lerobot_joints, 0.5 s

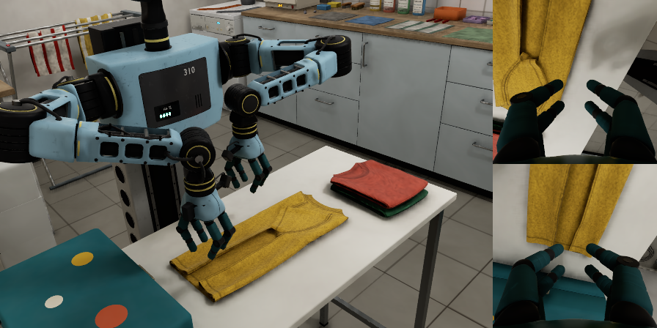R joints 106 46 -113 113 96 -76 47, 433 -165 104, 0 0 -100, 96 29 0, 31, tips 19 -23 131, 19 24 131, -19 23 131, -19 -24 131. L joints 94 33 -99 132 -92 83 -65, 300 61 104, 0 0 -100, -96 -29 0, 32, tips 18 24 132, 19 -24 131, -19 -24 131, -19 24 131. Torso joints 662. Base. Camera 1086 -567 688, -69 55 -47, 65 76 -6
{"right_j1.pos": 106.5, "right_j2.pos": 46.1, "right_j3.pos": -113.1, "right_j4.pos": 112.6, "right_j5.pos": 96.4, "right_j6.pos": -75.7, "right_j7.pos": 46.7, "right_grip.pos": 28, "right_thumb_x.pos": 18.5, "right_thumb_y.pos": -23.3, "right_thumb_z.pos": 130.9, "right_index_x.pos": 18.6, "right_index_y.pos": 23.8, "right_index_z.pos": 131.2, "right_middle_x.pos": -18.6, "right_middle_y.pos": 23.3, "right_middle_z.pos": 131.0, "right_ring_x.pos": -18.6, "right_ring_y.pos": -23.6, "right_ring_z.pos": 130.8, "left_j1.pos": 94.4, "left_j2.pos": 33.5, "left_j3.pos": -98.9, "left_j4.pos": 132.1, "left_j5.pos": -91.7, "left_j6.pos": 82.9, "left_j7.pos": -64.8, "left_grip.pos": 29, "left_thumb_x.pos": 18.3, "left_thumb_y.pos": 24.2, "left_thumb_z.pos": 131.6, "left_index_x.pos": 18.6, "left_index_y.pos": -24.2, "left_index_z.pos": 131.2, "left_middle_x.pos": -18.6, "left_middle_y.pos": -24.0, "left_middle_z.pos": 131.1, "left_ring_x.pos": -18.6, "left_ring_y.pos": 23.5, "left_ring_z.pos": 131.1, "t1.pos": 662.1, "forward.pos": 0.0, "left.pos": 0.0, "turn_left.pos": 0.0}

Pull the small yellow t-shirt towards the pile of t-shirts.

{"right_j1.pos": 104.8, "right_j2.pos": 45.1, "right_j3.pos": -111.0, "right_j4.pos": 107.9, "right_j5.pos": 96.6, "right_j6.pos": -76.8, "right_j7.pos": 20.8, "right_grip.pos": 28, "right_thumb_x.pos": 18.5, "right_thumb_y.pos": -23.5, "right_thumb_z.pos": 130.9, "right_index_x.pos": 18.6, "right_index_y.pos": 23.2, "right_index_z.pos": 130.7, "right_middle_x.pos": -18.6, "right_middle_y.pos": 24.4, "right_middle_z.pos": 131.6, "right_ring_x.pos": -18.6, "right_ring_y.pos": -23.3, "right_ring_z.pos": 130.8, "left_j1.pos": 93.8, "left_j2.pos": 19.6, "left_j3.pos": -97.0, "left_j4.pos": 123.4, "left_j5.pos": -90.4, "left_j6.pos": 83.1, "left_j7.pos": -36.9, "left_grip.pos": 29, "left_thumb_x.pos": 18.3, "left_thumb_y.pos": 24.3, "left_thumb_z.pos": 131.7, "left_index_x.pos": 18.6, "left_index_y.pos": -24.2, "left_index_z.pos": 131.3, "left_middle_x.pos": -18.6, "left_middle_y.pos": -24.1, "left_middle_z.pos": 131.4, "left_ring_x.pos": -18.6, "left_ring_y.pos": 24.3, "left_ring_z.pos": 131.3, "t1.pos": 662.3, "forward.pos": 0.1, "left.pos": 0.0, "turn_left.pos": 0.0}
